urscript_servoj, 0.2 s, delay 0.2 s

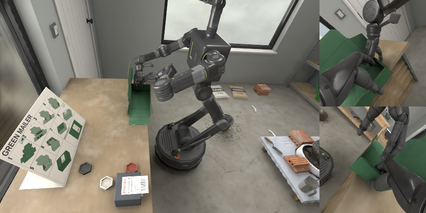R joints 41 38 -55 93 87 -61 -59, 425 -88 830, 7 13 -99, -4 99 13, 7, tips 15 36 125, 21 58 126, 4 58 125, -13 56 122, -27 57 109. L joints 73 21 -105 127 14 -82 91, 348 -42 902, 19 -9 -98, -88 42 -21, 96, tips 15 10 124, 19 -98 126, 2 -102 125, -13 -103 122, -27 -100 105. Torso joints 332. Base. Camera 448 1030 1624, -13 -74 -66, -99 10 9
servoj([0.7164, 0.6558, -0.9513, 1.6303, 1.5173, -1.0730, -1.0337]) # right
rq_move(236) # right
set_thumb([0.015, 0.036, 0.125]) # right
set_index([0.021, 0.058, 0.126]) # right
set_middle([0.004, 0.058, 0.125]) # right
set_ring([-0.013, 0.056, 0.122]) # right
set_little([-0.027, 0.057, 0.109]) # right
servoj([1.2683, 0.3637, -1.8283, 2.2246, 0.2397, -1.4362, 1.5830]) # left
rq_move(1) # left
set_thumb([0.015, 0.010, 0.124]) # left
set_index([0.019, -0.098, 0.126]) # left
set_middle([0.002, -0.102, 0.125]) # left
set_ring([-0.013, -0.103, 0.122]) # left
set_little([-0.027, -0.100, 0.105]) # left
set_torso([0.332])
set_base([0.000, 0.000, 0.0000])

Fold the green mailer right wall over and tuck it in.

servoj([0.6943, 0.6774, -0.9593, 1.6887, 1.4859, -1.0524, -1.0060]) # right
rq_move(255) # right
set_thumb([0.017, 0.050, 0.120]) # right
set_index([0.020, 0.051, 0.123]) # right
set_middle([0.004, 0.055, 0.124]) # right
set_ring([-0.012, 0.053, 0.121]) # right
set_little([-0.027, 0.054, 0.109]) # right
servoj([1.3899, 0.6071, -1.8850, 2.2492, 0.3140, -1.0072, 1.3574]) # left
rq_move(0) # left
set_thumb([0.015, 0.012, 0.123]) # left
set_index([0.021, -0.109, 0.123]) # left
set_middle([0.004, -0.122, 0.121]) # left
set_ring([-0.013, -0.106, 0.122]) # left
set_little([-0.028, -0.104, 0.102]) # left
